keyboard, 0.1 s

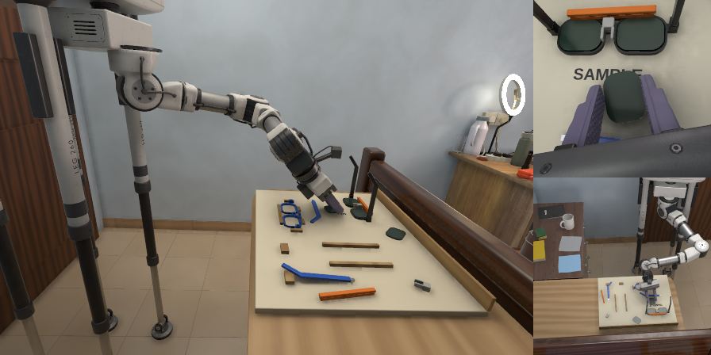R 199 315 652, 65 74 18, 27 0 -96, 37. Base. Camera 348, 2 35 94, 100 -6 0

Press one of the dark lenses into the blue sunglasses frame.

> a4 r5 s2 e4 x5
